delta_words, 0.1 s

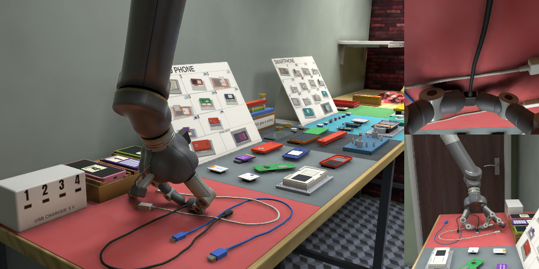R -30 331 810, 25 86 44, -80 -7 59, 10, tips 0 -19 158, 30 123 158, 0 14 160, -30 121 160. Camera 1161, 0 22 98, 100 -1 0

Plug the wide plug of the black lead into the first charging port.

R away 1 tipaway 0 close 10t500503498i500499501m500495497r500499500
